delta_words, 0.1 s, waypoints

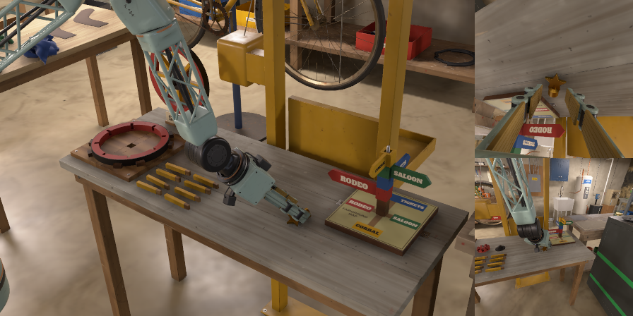R 104 923 1247, 62 73 28, -42 0 91, 56. Base. Camera 970, -3 52 85, 100 5 0

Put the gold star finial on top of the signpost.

R right 13 down 15 away 5 tipaway 0 B500500500
